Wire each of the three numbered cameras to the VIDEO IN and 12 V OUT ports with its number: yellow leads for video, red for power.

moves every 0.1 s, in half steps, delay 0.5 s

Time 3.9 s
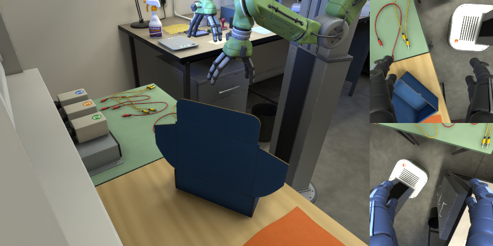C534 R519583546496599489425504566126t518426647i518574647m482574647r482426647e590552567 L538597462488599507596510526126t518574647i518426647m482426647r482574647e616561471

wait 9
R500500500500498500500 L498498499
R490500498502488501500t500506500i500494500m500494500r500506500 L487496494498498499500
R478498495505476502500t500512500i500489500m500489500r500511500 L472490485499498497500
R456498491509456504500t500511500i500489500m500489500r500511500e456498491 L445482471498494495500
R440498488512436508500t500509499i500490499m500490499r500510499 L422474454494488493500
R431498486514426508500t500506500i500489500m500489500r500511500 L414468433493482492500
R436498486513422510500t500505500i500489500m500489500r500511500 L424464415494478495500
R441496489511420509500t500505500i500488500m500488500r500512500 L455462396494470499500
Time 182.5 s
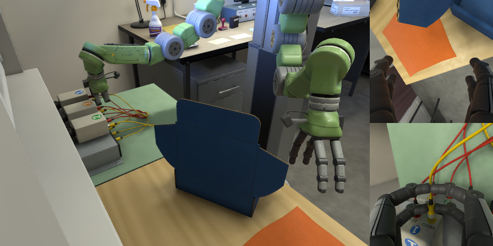C534 R405632492481590539548543423000t519494630i518505629m482510628r482489628e481582510 L572610358496594466496534594126t518574647i518426647m482426647r482574647e583593443

hold
R489496495
R495496498
R501496503
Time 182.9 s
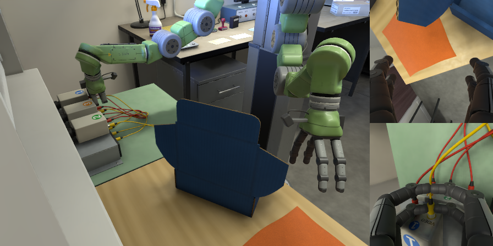C534 R403633491482590538548542423000t519494630i518505629m482510628r482489628e478579509 L573610358496594466497534594126t518574647i518426647m482426647r482574647e583593443

R505496504
hold
hold
hold
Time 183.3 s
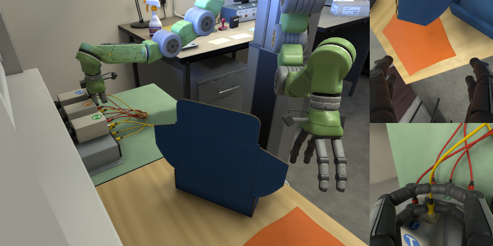C534 R403633491481591538548542423000t519494630i518505629m482510628r482488628e479580509 L573610358496594466496534594126t518574647i518426647m482426647r482574647e583593443

Rt499515488i500477481m500478484r500523484
Rt499501497i500494493m500493494r500508494
Rt500483501i500517500m500513501r500488501
Rt500476501i500526501m500520502r500481502
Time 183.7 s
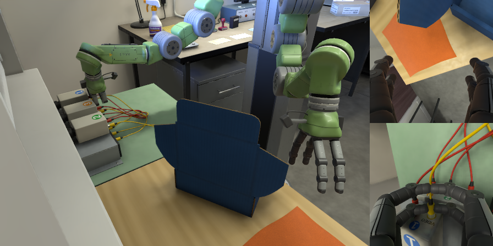C534 R403632491481590538548543423000t519494630i518505629m482510628r482489629e480581510 L572611358496594466496534594126t518574647i518426647m482426647r482574647e583593443

Rt500476501i500527502m500522502r500479502
Rt500489500i500515501m500512501r500488501
R504500502t500498500i500505500m500507500r500496500
hold
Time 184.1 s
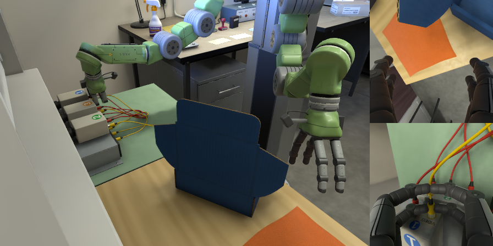C534 R403632491481590538548543423001t518490629i518507628m482512628r482487628e479581510 L572610358496594466496534594126t518574647i518426647m482426647r482574647e583593443

Ri500499500r500501500
hold
R505494498m500502501
R511482496500500500500
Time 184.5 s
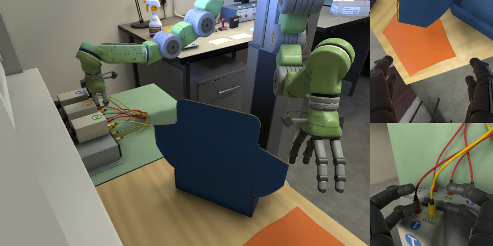C534 R404632491481591538548542423047t519468630i518531630m482530630r482468630e479581510 L572610358496594466496534594126t518574647i518426647m482426647r482574647e583593443

R523468502495500498500
R544460520485500495500m500499500
R564460538475500497500
R583466549466500502500
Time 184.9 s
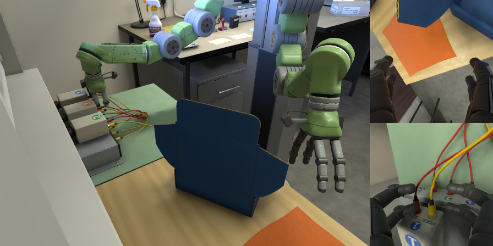C534 R404632491482591538548542423045t519469631i518531630m482531630r482469630e480581510 L572610358496594466496534594126t518574647i518426647m482426647r482574647e583593443

R594470554461500509500e596548583 Le498502499
R598472555459498512500m500499500
R597474553458496514500
R596476550459494512500
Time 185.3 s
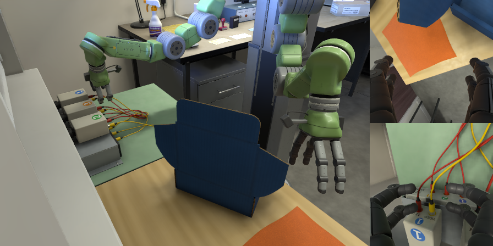C534 R412625493483594528549533419045t519469631i518531630m482532631r482469630e486584516 L572611357496594466496534594126t518574647i518426647m482426647r482574647e583593443

R580480541466494511500
R557486530477496507500
R532492517488498503500
R514498508
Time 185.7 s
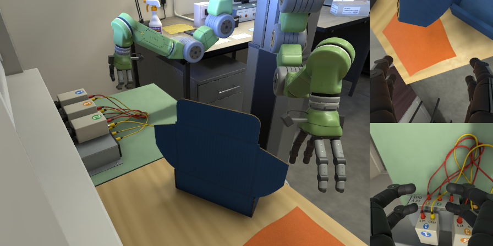C534 R432619503473596499549513413045t519469631i518531630m482531631r482469630e509596533 L572610358496594466496534594126t518574647i518426647m482426647r482574647e583593443

hold
hold
hold
hold
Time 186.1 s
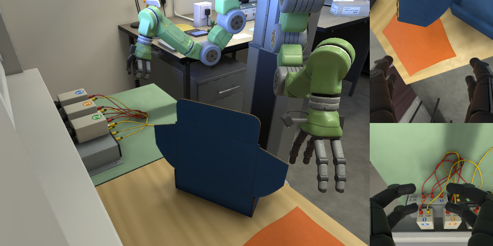C534 R444615508467592481551500414045t519469631i518531630m482531631r482469630e524601542 L572610358496594466496534594126t518574647i518426647m482426647r482574647e583593443

hold
hold
hold
hold
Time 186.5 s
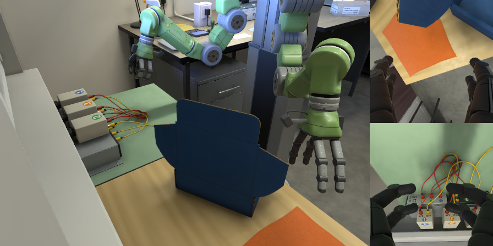C534 R445615509467593481551500414045t519469631i518531630m482531631r482469630e524601542 L572610358496594466496534594126t518574647i518426647m482426647r482574647e583593443

hold
hold
hold
hold
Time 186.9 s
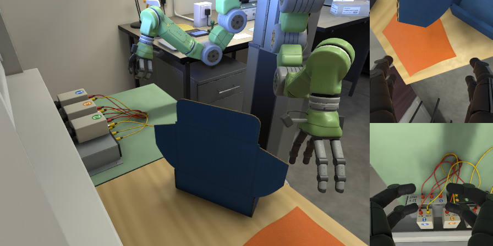C534 R445615509467593481551500414045t519469631i518531630m482531631r482469630e524601542 L572610358496594466496534594126t518574647i518426647m482426647r482574647e583593443

hold
hold
hold
hold
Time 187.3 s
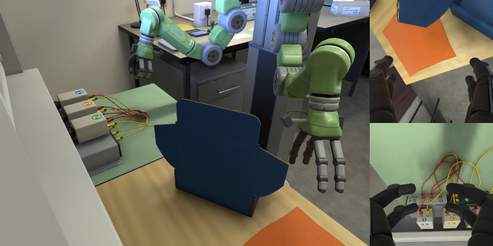C534 R445615509467593481551500414045t519469631i518531630m482531631r482469630e524601542 L572610358496594466496534594126t518574647i518426647m482426647r482574647e583593443

done
